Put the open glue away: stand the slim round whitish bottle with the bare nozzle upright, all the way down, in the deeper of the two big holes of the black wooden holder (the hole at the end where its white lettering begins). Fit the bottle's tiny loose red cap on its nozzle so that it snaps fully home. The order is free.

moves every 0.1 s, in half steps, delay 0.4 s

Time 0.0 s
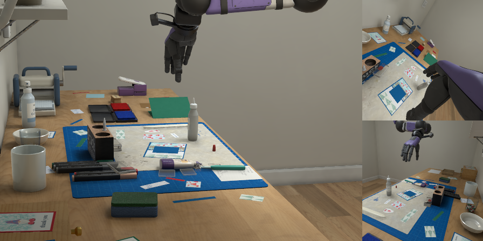C515 R496570642499600500479500598093t515490622i521603619m504605623r487605619l472601598e572514598

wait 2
Ri501500500r500493502l500498501
Ri502500500m501500500r500464501l501481507
Rm502500500r501442485l504457503
Rm502500500r503440464l509440482
Ri501500500r504463462l509453467
Rr503485473l507475471
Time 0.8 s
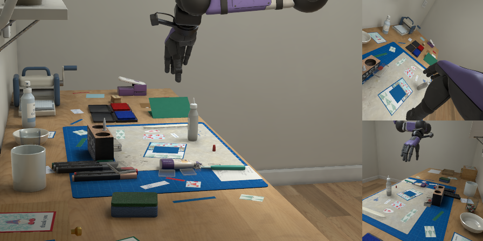C515 R496570642500600500479500598093t515490622i521603619m504605623r487604620l472601599e572514598

Rr501496488l502495487
Rt500501500m500499500r500498494l502498494
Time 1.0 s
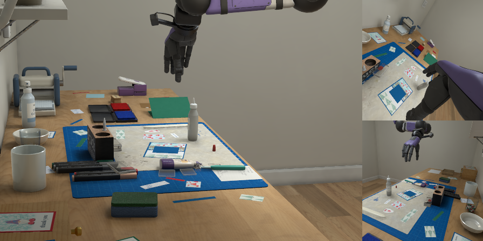C515 R496570642500600500479500598093t515490622i523603619m505605623r487569620l473581605e572514598

R508502510499500504500t500509500i500492502m500491500r500499497l501499497
R517506523499500510500t500512500i500490503m500488500
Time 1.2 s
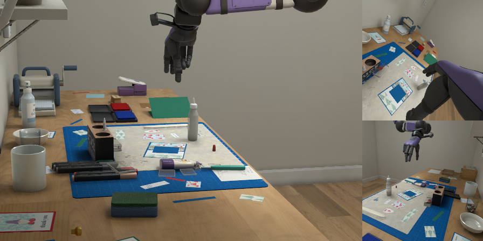C515 R496570642500600500479500598093t515490622i523603619m506605623r490536591l479539587e572514598

R532512545497502519500t500511500m500488500
R541514562496502526500t500511500i500492502m500488500
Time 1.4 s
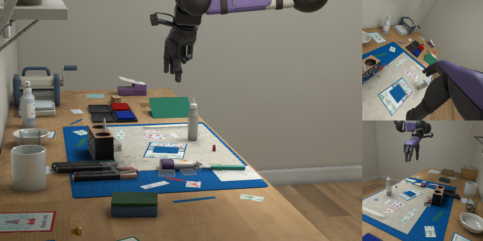C515 R496570642500600500479500598093t515490622i524603619m506605623r491532581l481533574e572514598

R555518576494502530500t500511500i500490501m500488500
R558518582495502533500t500510500i500488501m500488500
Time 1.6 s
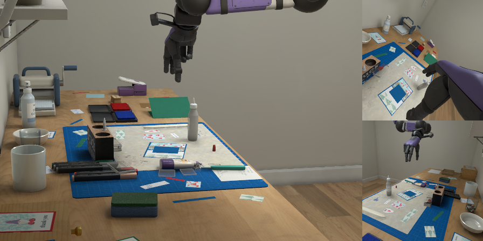C515 R496570643499600499479500598093t515493622i524601620m506603623r491531579l481533572e573514598

R558518582493502534500t500507500i500488500m500488500
R556518578493502534500t500505500i500489500m500495500
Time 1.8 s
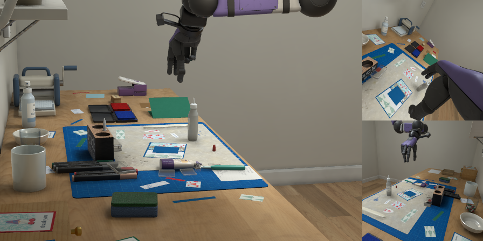C515 R498571646493600499479500598078t515501622i524594622m506594623r491531579l481532571e578517600

R552518568495502533500t500505500i500496500m500495500
R543516557496502529500t500506500i500497500m500498500
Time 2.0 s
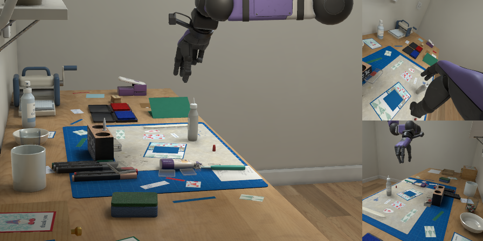C515 R503573654484599497480500598065t515508622i524589623m506586623r491531579l481532571e589522603

R532512545497502521500t500501499i500496499m500495499r500500499l501500499
R523508534497502516500t501516496i499488498m500489497r500499496l501500497
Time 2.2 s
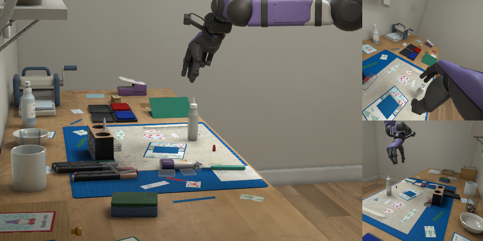C515 R508575662473596495481500598052t515513622i524581623m506579623r491531579l481532571e601525604

R515506522498502511500t500501500i500499500m500501500r500500499l501500500
Rt500502500i500501500m500501500
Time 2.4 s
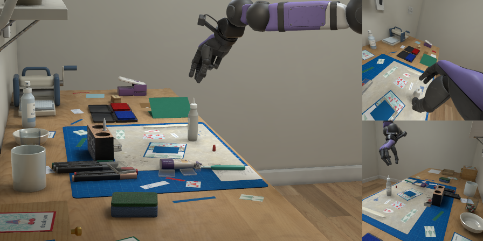C515 R513576669463593493481500598045t515516622i524576623m506576623r491531579l481532571e610526604

Rt499495501i500506501m500506501
hold
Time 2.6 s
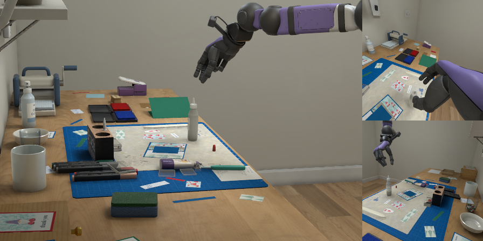C515 R517577674456589492482500598040t515519622i524574623m506574623r491531578l481532571e614526603

Rt500498501
hold
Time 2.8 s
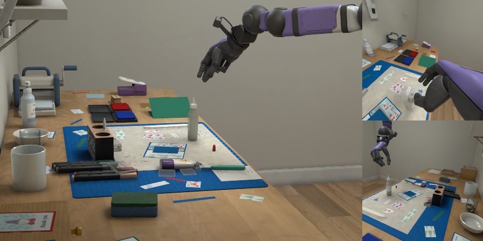C515 R518578677452587491483500598027t516526620i523568622m506568621r491531577l482532569e615526603

R499512501e499512501
R500528500e499530501
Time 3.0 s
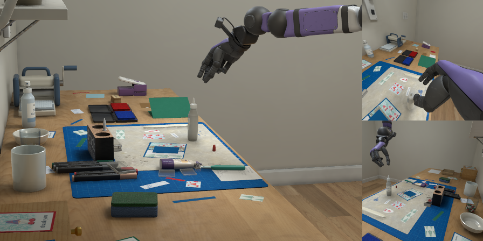C515 R518578677451587491483500598034t515523621i524572623m506572622r491531578l482532570e615526602

R500544500e500544500
R500544500e500546500
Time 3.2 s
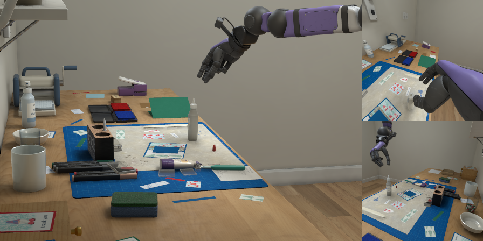C515 R518578677451587491483500598038t515521622i523574623m506574622r491531578l482532570e615526602

R500536500e500540500
R500520500e500524500
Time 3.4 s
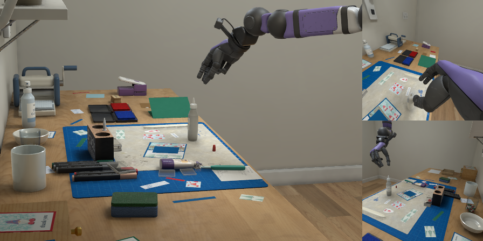C515 R518580677452587491483500598039t515521622i523574623m506574622r491531578l482532570e615527603

hold
hold
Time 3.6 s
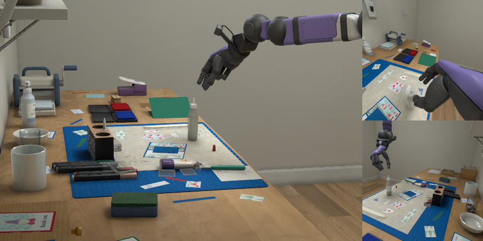C515 R518584677452587491483500598039t515521622i523574623m506574622r491531578l482532570e615531603

hold
hold
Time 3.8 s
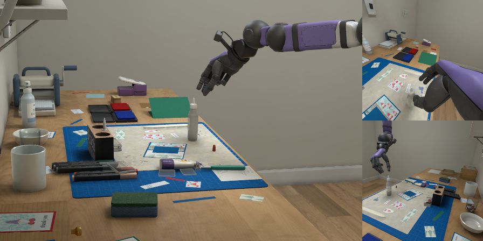C515 R518588677451587491483500599039t515521622i523574623m506574622r491531578l482532570e615536603

hold
R490514499
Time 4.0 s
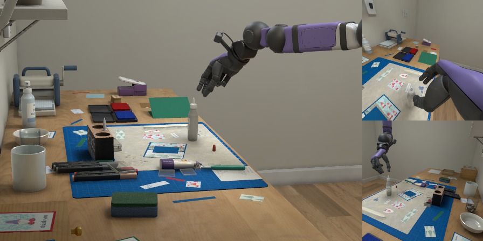C515 R518588677451587492483500598039t515521622i523574623m506574622r491531578l482532570e615537603

R482528500
R476534500
R480534498
R483528498
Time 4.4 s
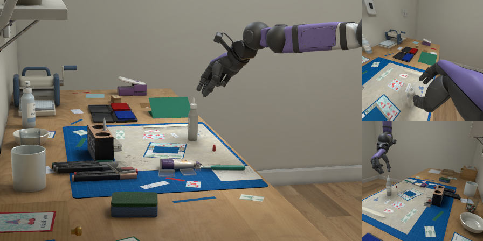C515 R518588677452587491483500599039t515521622i523574623m506574622r491531578l482532570e615537603

R486524498t500506500i500496500m500497501
R490522499i500495500m500496501
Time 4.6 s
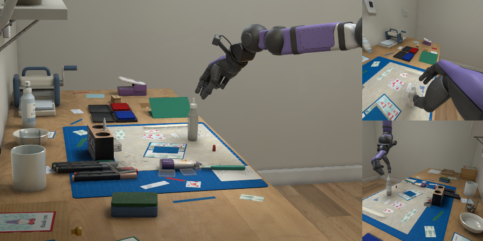C515 R516591677451587491483500599039t515521622i523574623m506574622r491531578l482532570e614536603

R491518498t500506500i500495500m500495500
R496512499t500505500i500495500m500494500
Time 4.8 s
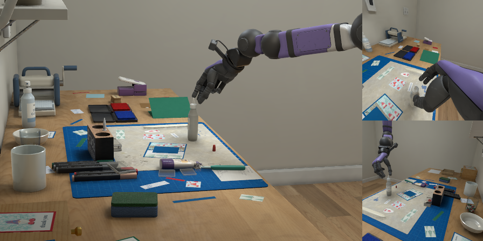C515 R514594677452587491483500599039t515521622i523574623m506574622r491531578l482532570e612536605

R497504500t500505500i500495500m500494500
Rt500505500i500495500m500495500
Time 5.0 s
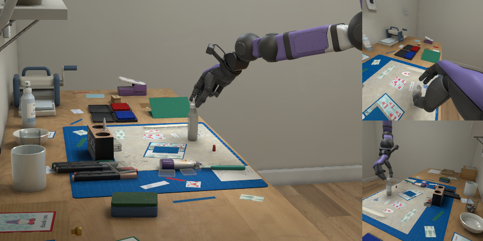C515 R513596677452587491483500599037t515522622i523573623m506574623r491531578l482532570e611536605

Rt500505500i500495500m500494500
Rt500505500i500494499m500494500
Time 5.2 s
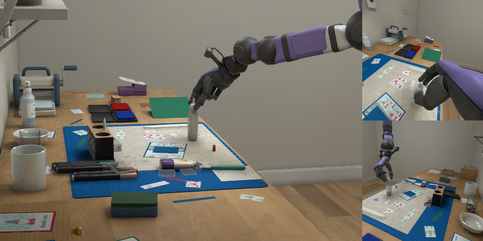C515 R512598677452587491483500599029t515526622i523570623m506570623r491531578l482532570e610536606

Rt500500499i500495499m500497500
Rt500505498i500498500m500498499
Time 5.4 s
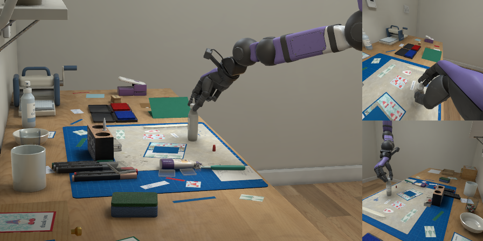C515 R512599677451587491483500599022t515529622i523567623m506566623r491531578l482532570e609536606

Rt501511496i500498500m500497498r500499497l501500498
Rt501516494i499495499m500494497r500499496l502499496
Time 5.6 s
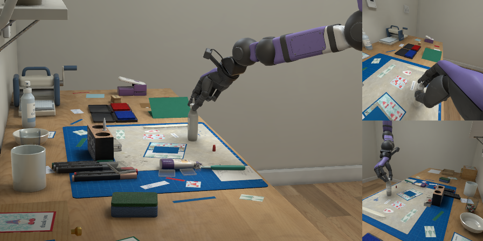C515 R512599677451587491483500599017t515532622i523564623m506563623r491531578l482532570e609536606

Rr500499496
Rt501514495i499493498m500492497r500499496l502499496
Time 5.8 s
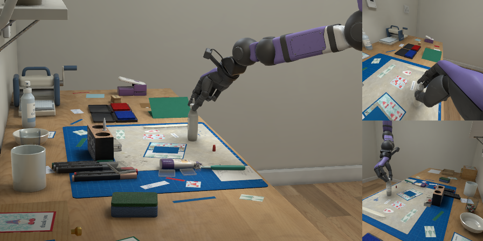C515 R512599677451587491483500599016t515531623i524562623m506561624r491531578l482532570e609536606

Rr500499496l501499496
Rr500499496l501499496
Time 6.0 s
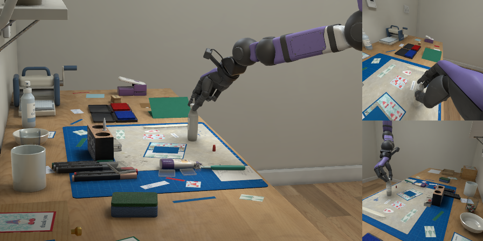C515 R512599677452587491483500599015t515532622i524562623m506562623r491531577l482532570e609536606

R499488499r500499496l501500496
R499470499r500499496l501500497
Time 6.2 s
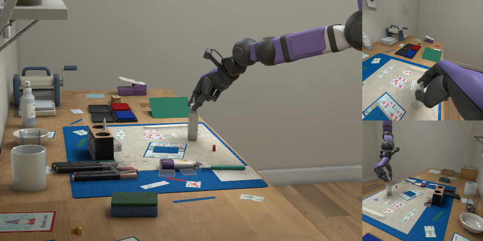C515 R512599677452587491483500599013t515534622i524562623m506562623r492530575l483531567e609536606

R491446492r500499496l501500497
R481426483r500499496
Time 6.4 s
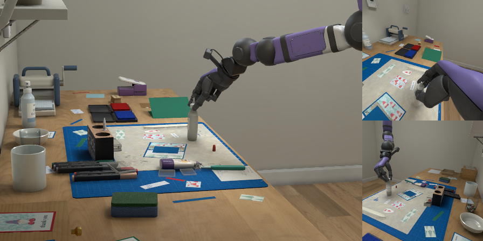C515 R512599677452587491483500599013t515533622i524562623m506562623r492530573l483530564e609536606

R462420468500494500500
R444428455500486500500t502514496r500500497l500501499
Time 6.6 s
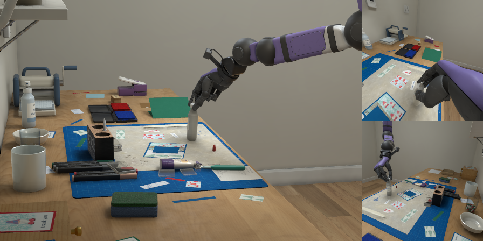C515 R512598677452587491483500599013t515533622i524562622m507562623r492529571l483530562e609536606

R431444446500482500500
R425456437500480500500
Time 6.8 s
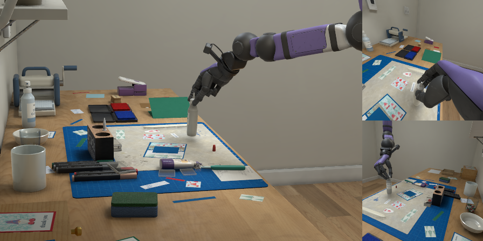C515 R511594676452587492483500599013t515533622i524562622m507562623r492529569l483530560e610536606

R422464435500482500500t502514495r500500497l500501500
R420468433500482500500
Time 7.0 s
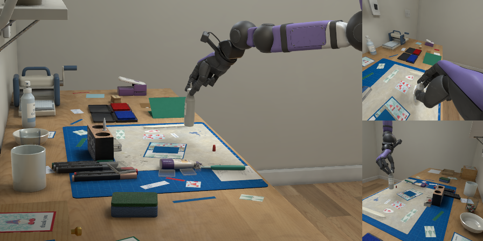C515 R508586673452587491482500598013t515533622i524562622m507562623r492528567l484530558e610536605

R419470432500480500500
R419474432500480500500
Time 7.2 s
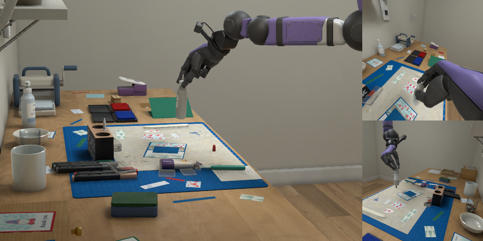C515 R502580668452587488476500597013t516533622i524562622m507561623r492528566l483530557e607536606

R419478432500482500500
R417482431500482500500
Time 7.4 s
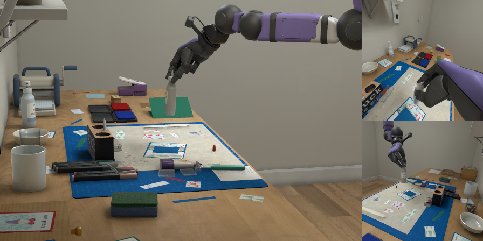C515 R494576661453587485469500595013t516533622i524562622m507561623r492528565l483531557e603535606

R417488431500482500500
R417494431499482501500
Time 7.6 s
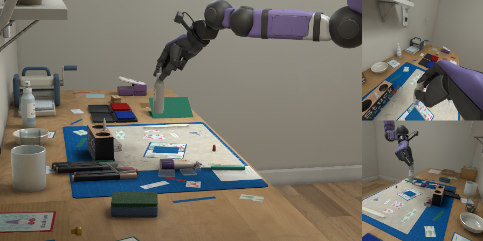C515 R486573654454587482463500593013t516533622i524562622m507561623r492528564l483531557e598534606

R420502433499482501500
R427510437499480499500
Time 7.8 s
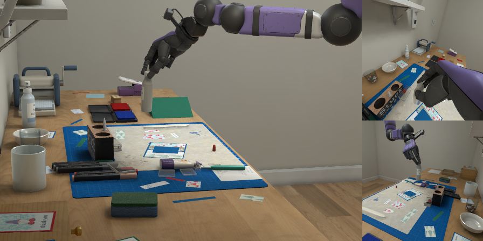C515 R478571647456587480457500591013t516533622i524562622m507561623r492528564l483531557e593533606

R442522451500484500500
R460534467
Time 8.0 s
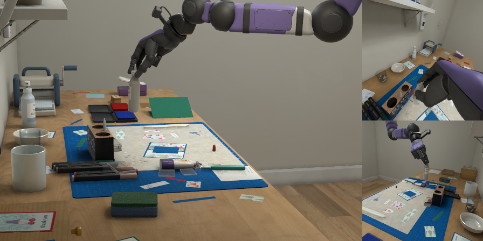C515 R470569640457587477452500588013t516533622i524562622m507561623r492528564l483531557e587531606

R484542482
R493534493
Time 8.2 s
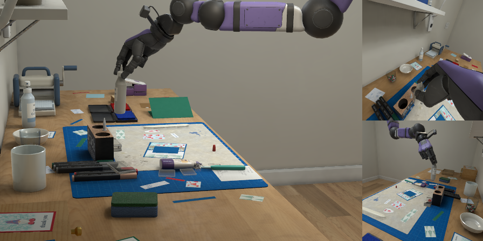C515 R461569633458587474447500585013t516534622i524561622m507561623r492528564l483531557e581528605

R499520499500500500500
hold
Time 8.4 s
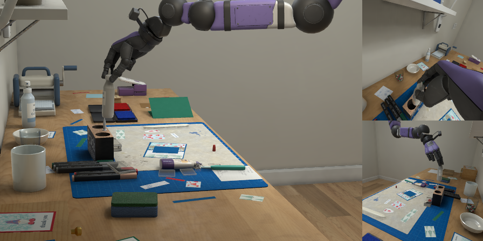C515 R455571627460587471441500581013t517534622i524561622m507561623r492528564l483531557e575525605

hold
R501500501
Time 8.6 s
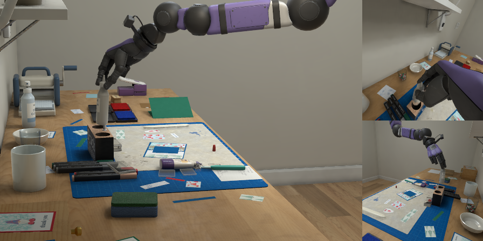C515 R453575625460587471441500581013t517534622i524562622m506561623r492528564l483531557e573524605

hold
hold
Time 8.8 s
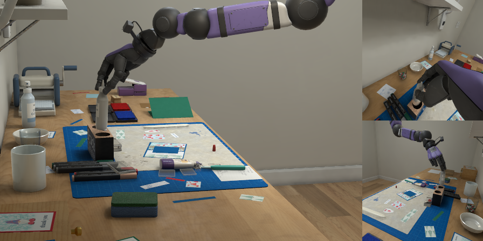C515 R452578625460587471441500581013t517534622i524561622m506561623r492528564l483531557e573524605

hold
R499502501501500496500
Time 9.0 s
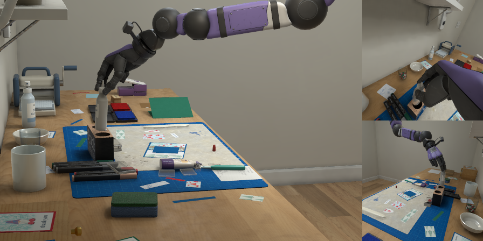C515 R452578625460587471441500581013t517534622i524561622m506561623r492528564l483531557e573524605

R497506500503500494500
R496510502504500493500
R499518501
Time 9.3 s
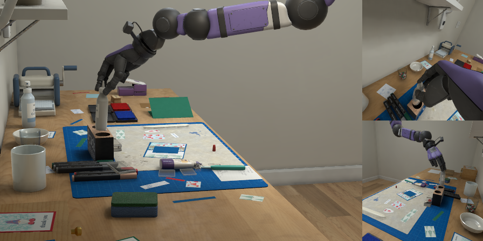C515 R453578625460587471441500581013t517534622i524562622m506561623r492528564l483531557e573524605

R499524501503500497500
R500532500
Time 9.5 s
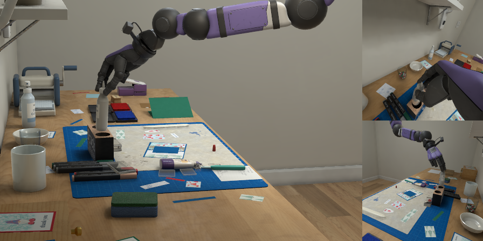C515 R453579625462588471441500580013t517534622i524562622m506561623r492528564l483531557e572524605

R500544500
R500554500t500513495r499501499l501500500
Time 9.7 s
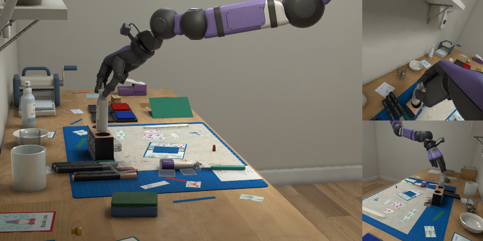C515 R452580625464589473441501581013t517534622i524562622m506561623r492528564l483531557e571523605

R500550500
R500540500
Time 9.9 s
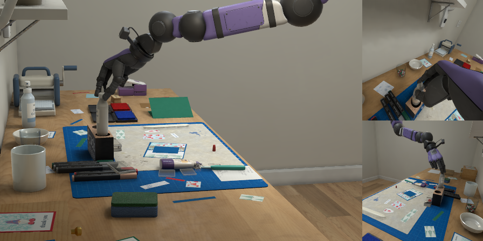C515 R452582625464590473441501581013t517534622i524562622m506561623r492528564l483531557e570522605

R501528501
R500520500
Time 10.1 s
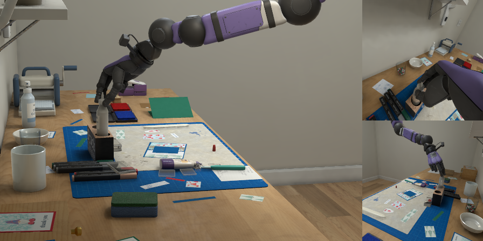C515 R452587625465590473441500581013t517534622i524562622m506561623r492528564l483531557e569521605

R499510499
hold
